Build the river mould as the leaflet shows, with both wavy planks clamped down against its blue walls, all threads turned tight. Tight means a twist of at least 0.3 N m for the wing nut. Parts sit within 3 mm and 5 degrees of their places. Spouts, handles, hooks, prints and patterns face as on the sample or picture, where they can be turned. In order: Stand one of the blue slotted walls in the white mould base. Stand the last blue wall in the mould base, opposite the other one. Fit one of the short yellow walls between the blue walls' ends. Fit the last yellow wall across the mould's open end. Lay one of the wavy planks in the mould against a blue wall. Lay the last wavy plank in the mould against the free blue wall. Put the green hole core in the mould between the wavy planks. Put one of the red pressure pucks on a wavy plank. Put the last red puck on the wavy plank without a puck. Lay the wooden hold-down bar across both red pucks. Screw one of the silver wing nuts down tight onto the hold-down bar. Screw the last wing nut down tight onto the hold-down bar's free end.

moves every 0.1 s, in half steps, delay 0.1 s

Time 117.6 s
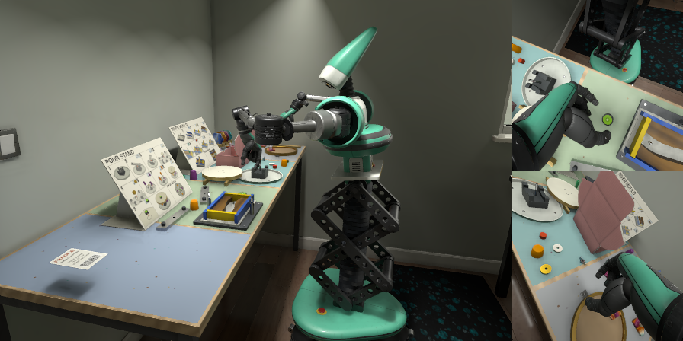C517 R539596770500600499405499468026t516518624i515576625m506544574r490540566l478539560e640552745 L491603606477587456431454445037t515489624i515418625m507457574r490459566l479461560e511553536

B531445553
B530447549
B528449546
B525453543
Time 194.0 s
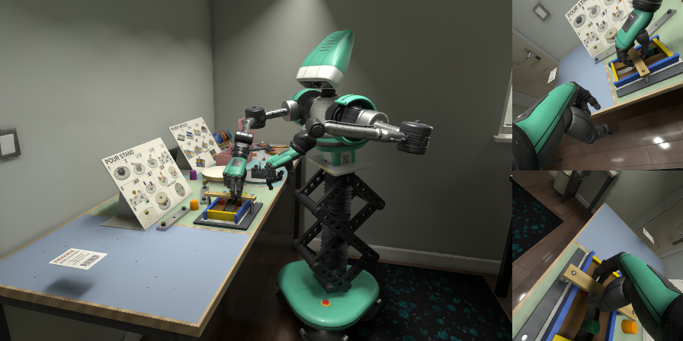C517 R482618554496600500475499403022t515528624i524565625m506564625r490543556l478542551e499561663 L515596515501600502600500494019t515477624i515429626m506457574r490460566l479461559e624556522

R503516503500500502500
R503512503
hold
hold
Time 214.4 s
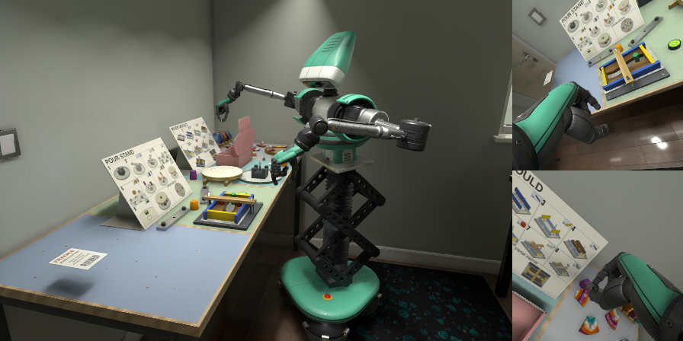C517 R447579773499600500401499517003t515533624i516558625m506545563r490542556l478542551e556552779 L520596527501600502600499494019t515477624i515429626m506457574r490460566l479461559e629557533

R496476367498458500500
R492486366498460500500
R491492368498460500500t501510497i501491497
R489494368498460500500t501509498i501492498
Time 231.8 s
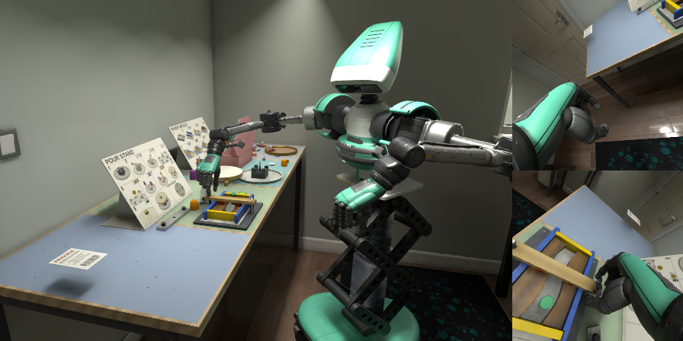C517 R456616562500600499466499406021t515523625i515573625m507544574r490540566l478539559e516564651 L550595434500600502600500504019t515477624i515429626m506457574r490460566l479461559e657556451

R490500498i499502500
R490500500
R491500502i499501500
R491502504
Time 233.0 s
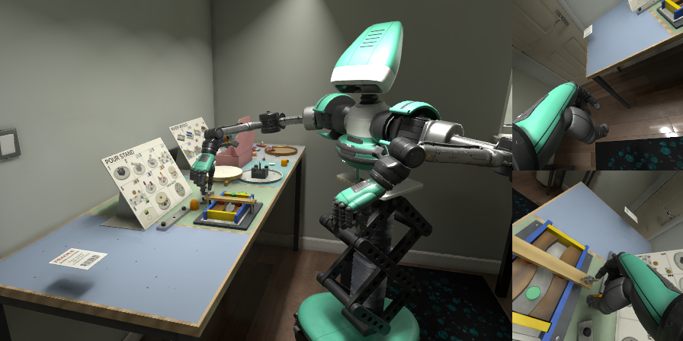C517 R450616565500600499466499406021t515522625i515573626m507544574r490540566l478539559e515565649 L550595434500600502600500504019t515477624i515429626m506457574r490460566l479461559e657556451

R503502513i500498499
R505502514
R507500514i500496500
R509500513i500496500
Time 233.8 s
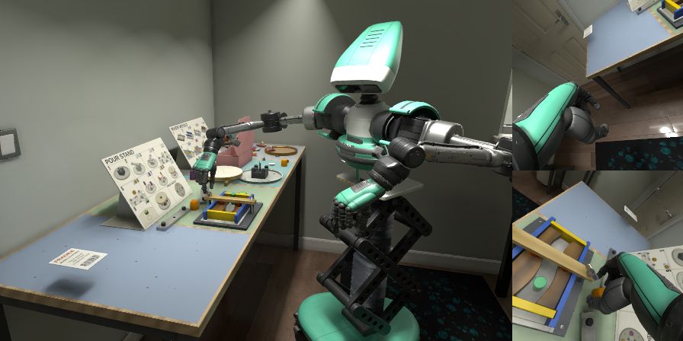C517 R452616570500600499466499406022t515522625i514575626m507544574r490540566l478539559e517564653 L550595434500600502600499504019t515477624i515429626m506457574r490460566l479461559e657556451

R517502506i502491498
R519502505i502490498
R504498499500500500500i502488498
R502500499i503487498
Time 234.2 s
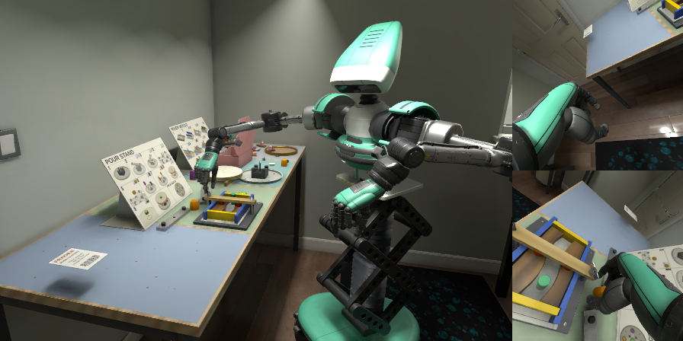C517 R453616571499600499465499406023t515522625i513577626m507544574r490540566l478539559e518564655 L550596434501600502600499504019t515477624i515429626m506457574r490460566l479461559e657556451

Ri503487498
hold
Ri502488498
hold
Rt500502500i501492499
R504490501502498499500t500506500i500498500
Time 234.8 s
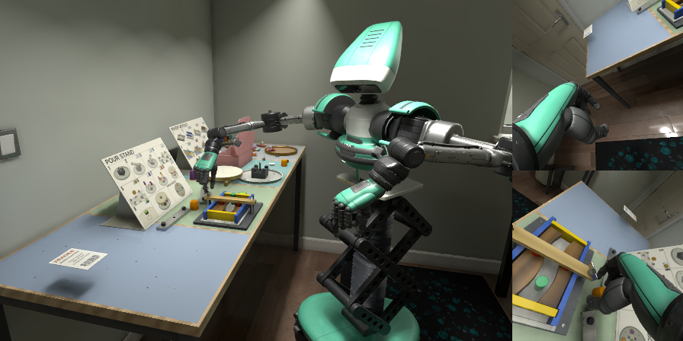C517 R452616570499600499465499406021t515522625i515573625m507544574r490540566l478539559e518564655 L550596434500600502600499504019t515477624i515429626m506457574r490460566l479461559e657556451

R499476498503498497500i500499500
R498472493502504499500t500505500i500499500
R502486492500516500500t500503499i500494499
R506498491500532500500t501507498i501490498m500500498r500500498l501500498
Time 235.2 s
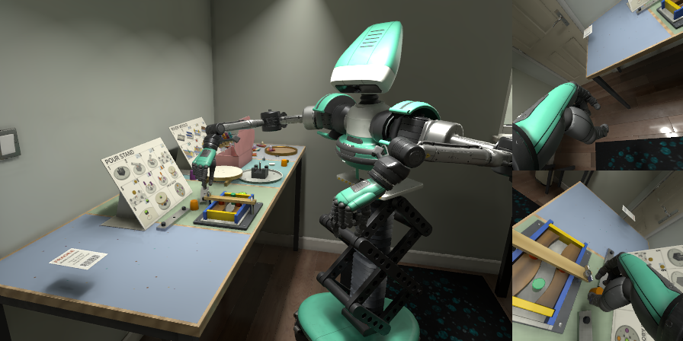C517 R451612570501600500463500407015t515528625i515572626m507544574r490540566l478539559e517563653 L550595434500600502600500504019t515477624i515429626m506457574r490460566l479461559e657556451

R507502489500548500500t500501500i500497500m499500500r500500501l501500500
R508500485502558500500i500497501r500500501
R508500483502564500500r500500501
R508500483500568500500t500502499i500497499
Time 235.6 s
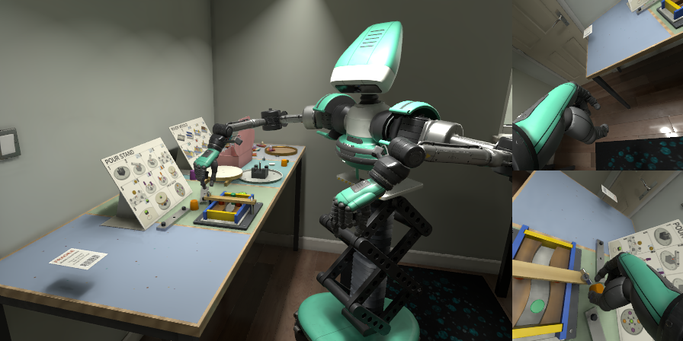C517 R452612568501600501434501425010t515530624i515567626m506544574r490540566l479539559e518562655 L550595434500600502600499504019t515477624i515429626m506457574r490460566l479461559e657556451

R508502483500568500500t500499500i500498500m500500501e490498481
R506502483500568500500t500499500e486494474
R506500483500566500500e482500463
R506500485502564500500e482508456
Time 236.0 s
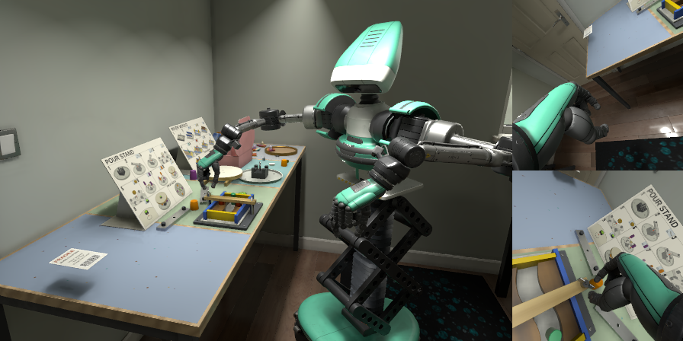C517 R452613565501600500406501465009t515530624i515565626m506544574r490540566l479539559e516561651 L550595434500600502600499504019t515477624i515429626m506457574r490460566l479461559e657556451

R506500485502562500500e482506454
R507502487502550500500
R506500491500536500500
R503498495500520500500
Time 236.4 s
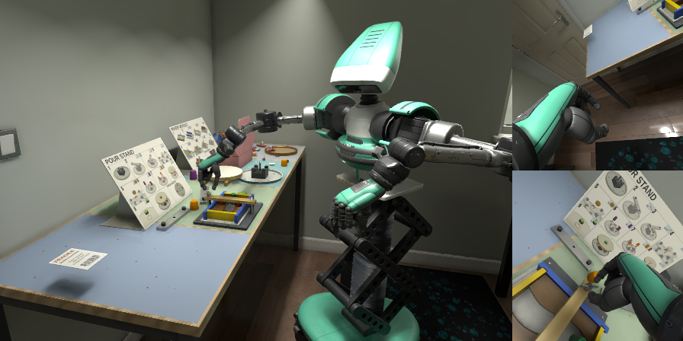C517 R453613562501600500400501503009t515530624i515564626m506544574r490540566l479539559e512562641 L550595434500600502600499504019t515477624i515429626m506457574r490460566l479461559e657556451

hold
R504502499500502500500
hold
hold
R499510498
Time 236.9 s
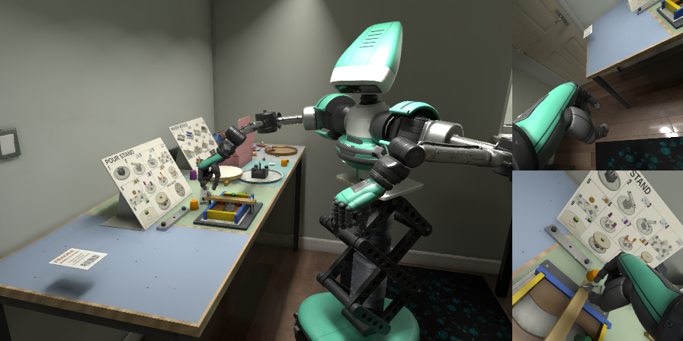C517 R453612562501600500401501510009t515530624i515564626m506544574r490540566l479539559e511562639 L550595434500600502600500504019t515477624i515429626m506457574r490460566l479461559e657556451

R495520497502504500500
R497522497502532500500
R500514498500564500500
R505508497500580500500e490508432
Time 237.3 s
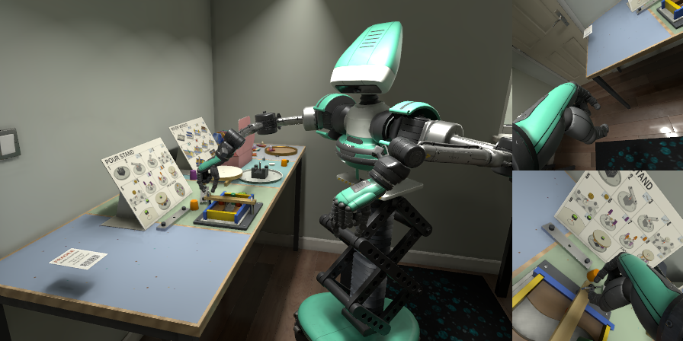C517 R452615562501600500402501518009t515530624i515564626m506544574r490540566l479539559e511564636 L550595434500600502600500504019t515477624i515429626m506457574r490460566l479461559e657556451

R505502497502582500500e491504426
R502498499502582500500
R504500499502584500500
R504500499502584500500
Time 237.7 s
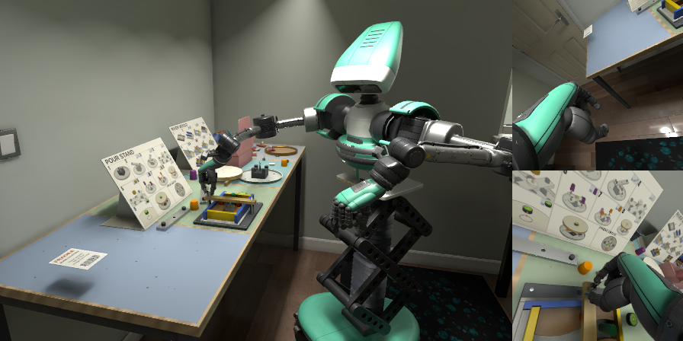C517 R452616562501600500428501569010t514529624i515564626m506544574r490540566l479539559e509565621 L550596434501600502600499504019t515477624i515429626m506457574r490460566l479461559e657556451

R504502499502582500500t503502500i499499499e508496418
R506502499502582500500t505502500e510474416
R506502499502578500500e517464416
R506500499500550500500t507502500
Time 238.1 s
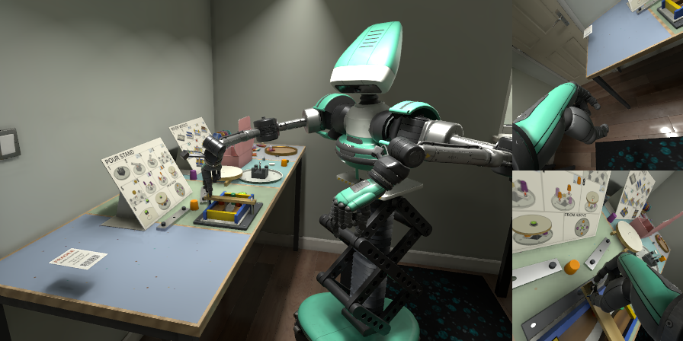C517 R452616562501600500479500598011t510529624i516565626m506544575r490540566l479539559e510564604 L550595434500600502600499504019t515477624i515429626m506457574r490460566l479461559e657556451

R506500499500520500500
Rt507506499i499495498m500500499r500500499l500500499
Rt508511498i500491497m500500497r500500497l500500497
R506500499500500500500t507513497i500489497
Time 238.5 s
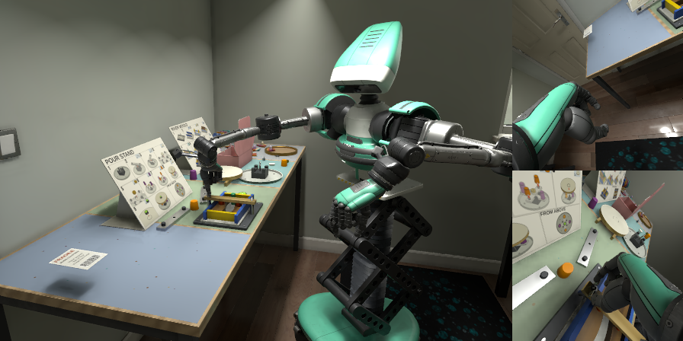C517 R452616562500600500501500600011t508529624i517565625m506544574r490540566l479539559e512561596 L550595434501600502600499504019t515477624i515429626m506457574r490460566l479461559e657556451

Rm500500497r500500497
Rm500500497r500500497l501501498
Rm500500497l501501498
R506500499500498500500t508511498i500490497r500500498l500500498
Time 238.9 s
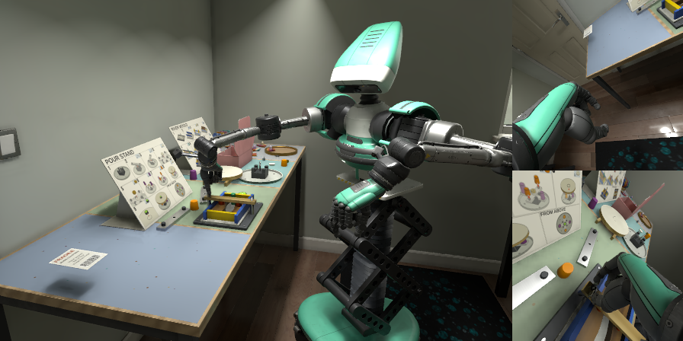C517 R452616562500600501501499600009t508530623i517564625m506544571r490540562l479540556e512561596 L550595434500600502600499504019t515477624i515429626m506457574r490460566l479461559e657556451

R504500499498470500500t508508499i500493498l501500500
R504498499499434498500t507498500i499502499m500500502r500500502l500500502
R504494499500418500500t506490501i499509500r500500504l500500503
R504490501500424500500t503488501i498512501r500500504l500500503
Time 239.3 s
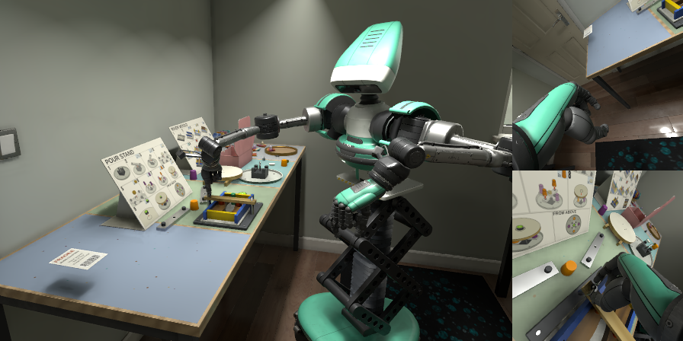C517 R452616562501600500479500598008t512530624i516563625m506544569r490540561l479540555e510561604 L550595434500600502600500504019t515477624i515429626m506457574r490460566l479461559e657556451

R504482499500446500500t502490501i499509501m500500502r500501503e492482558
R502474499498468500500t500496500m500500502r500500502l500500502
R503480497498484500500m500500502
Rm500500502l500499501
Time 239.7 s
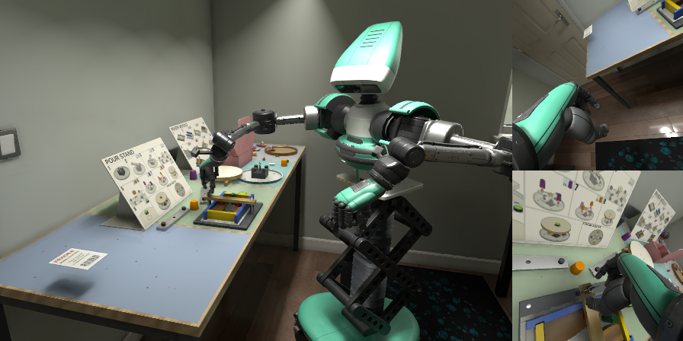C517 R452613562500600500441500581025t515519625i515574626m506544572r490540565l479540558e508558616 L550595434500600502600500504019t515477624i515429626m506457574r490460566l479461559e657556451

R502500499
R502500499
R504500499t500499500i500501500m500500501
R507492512t500493500i500506500
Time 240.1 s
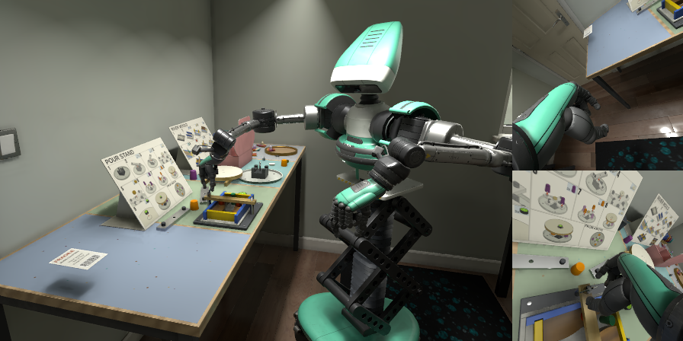C517 R452611562501600500439500579025t515519624i515575626m506544574r490540566l479539559e508557617 L550595434500600502600499504019t515477624i515429626m506457574r490460566l479461559e657556451

R511484530502498500500i500506500
R522484561500496500500
R531490592500494500500
R536494614500492500500e524494629
